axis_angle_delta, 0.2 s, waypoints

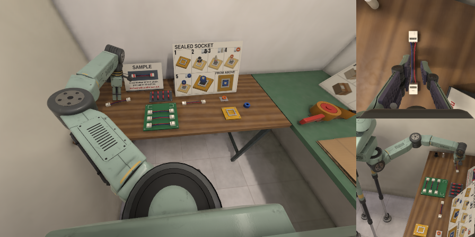R 815 315 830, -10 33 -94, 96 28 0, 20. Base. Camera 230 -7 1324, 60 -6 -79, -9 -100 0

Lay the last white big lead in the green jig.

position: -0.4 0.0 -1.0; rotation: 0.18 -0.07 0.98 0.2
base: 0.0 0.0 0.0
